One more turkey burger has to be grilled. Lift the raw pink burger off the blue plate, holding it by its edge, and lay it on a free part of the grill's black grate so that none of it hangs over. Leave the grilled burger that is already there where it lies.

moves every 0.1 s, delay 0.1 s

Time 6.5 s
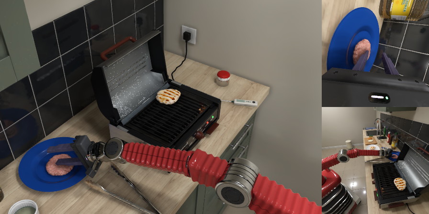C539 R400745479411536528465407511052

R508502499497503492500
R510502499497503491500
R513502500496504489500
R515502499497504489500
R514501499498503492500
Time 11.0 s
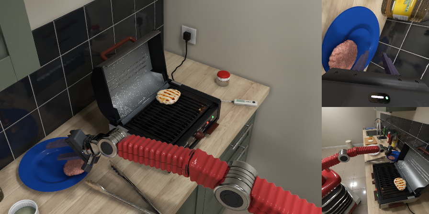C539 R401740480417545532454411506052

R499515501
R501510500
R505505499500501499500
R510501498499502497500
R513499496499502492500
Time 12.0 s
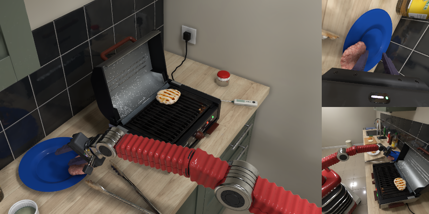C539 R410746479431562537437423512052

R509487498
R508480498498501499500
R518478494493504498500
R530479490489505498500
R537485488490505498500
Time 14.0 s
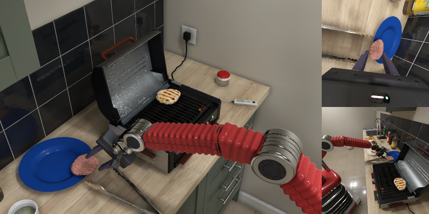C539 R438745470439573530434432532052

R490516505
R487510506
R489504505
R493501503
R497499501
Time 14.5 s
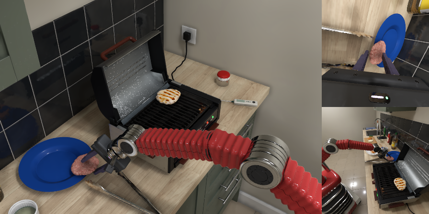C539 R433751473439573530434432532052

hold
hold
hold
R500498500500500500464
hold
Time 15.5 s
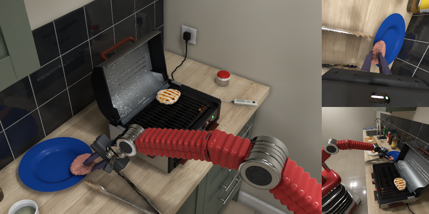C539 R432752473439573530434432532020

hold
hold
R500497500
R501496500
R501494500
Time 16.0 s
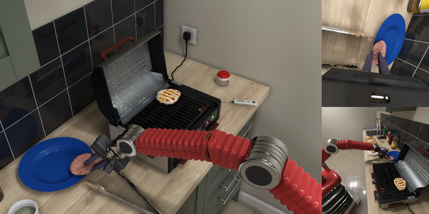C539 R432751473439573530434432532019

R501493499
R501494499
R501497499
hold
hold
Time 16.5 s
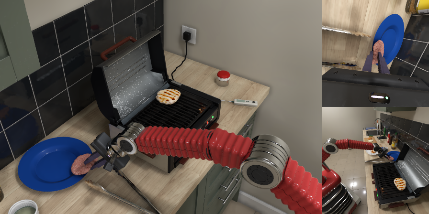C539 R433749473439573530434432532018

R500497500
R500494500
R499489500500500500497
R499484500
R501478500
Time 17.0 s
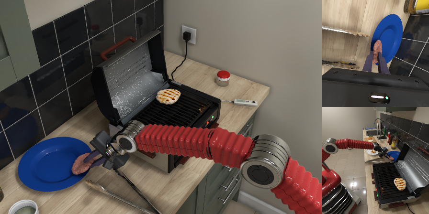C539 R433746473439573530434432532017

R504471500
R510462501500500501497
R517455502
R524453506500501500500
R530454509
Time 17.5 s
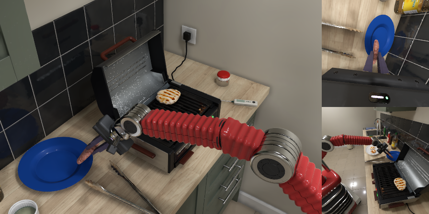C539 R438728473438573530435431532014

R535458512500501500500
R539462516500502500500
R542469520
R544474523500502499500
R544479526
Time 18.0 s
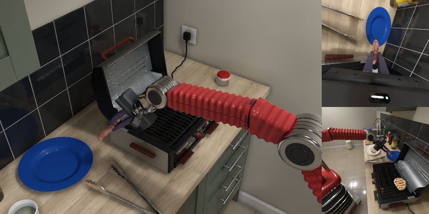C539 R459709481439573531435432534014

R545483528500502500500
R545489531
R544494533500501500500
R543500535500502499500
R541504535
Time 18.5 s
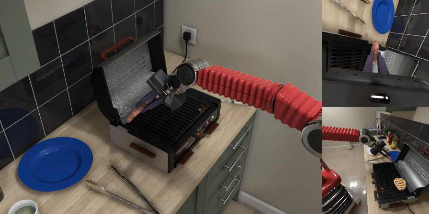C539 R483703498440573533436432535014

R535509533500501500500
R529514531500501500500
R521517526
R515519521
R510521510
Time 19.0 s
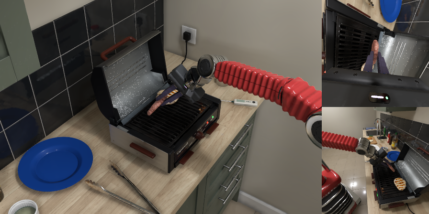C539 R498711514441573534436432536014

R507522501
R507521496
R508519495
R509517494
R509514494
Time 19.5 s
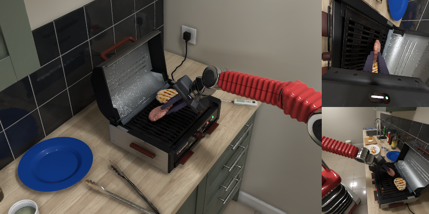C539 R503722514441573534437432536014

R507510496
R504505497
R502502498
R501500499
hold
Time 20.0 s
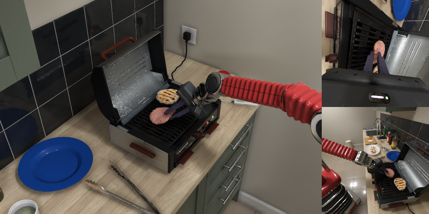C539 R505727512441573534437432536014

hold
R500499500500500500520
hold
hold
hold
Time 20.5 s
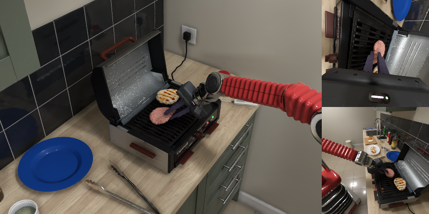C539 R505727513441573534437432536014

hold
hold
hold
hold
hold
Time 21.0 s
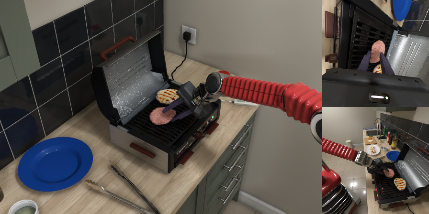C539 R505727513441573534437432536034

hold
R502498498
R505497497
R509495495
R513492492
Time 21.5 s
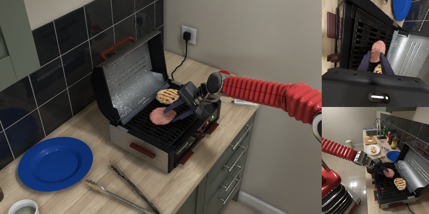C539 R507726512441573534437432536034

R517485490
R520476489
R520468489
R519461490
R517459490
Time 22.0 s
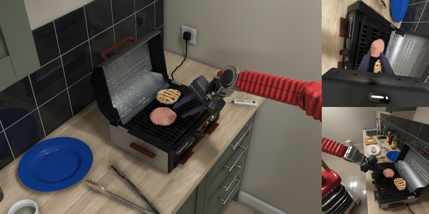C539 R516715506441573534437431536034

R516457491
R514460492
R511465494
R508474495
R506482497
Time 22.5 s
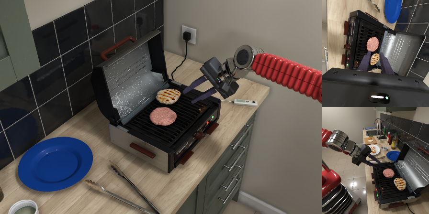C539 R524695502441573534437432536034

R503490498
hold
hold
hold
hold
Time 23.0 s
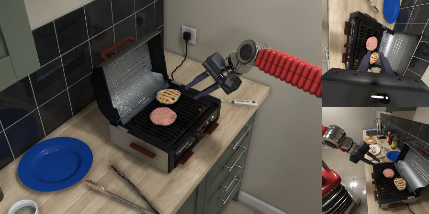C539 R525692501441573534437432536034

hold
hold
hold
hold
hold
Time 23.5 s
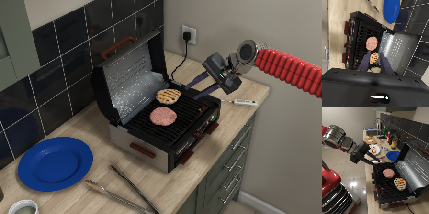C539 R525692501441573534437432536034

hold
hold
hold
hold
hold
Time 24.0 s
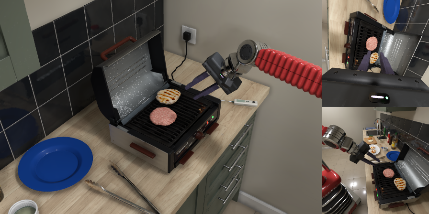C539 R525692501441573534437432536034

hold
hold
hold
hold
hold
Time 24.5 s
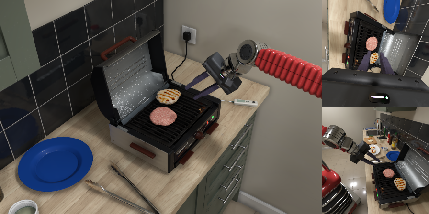C539 R525692501441573534437432536034

done
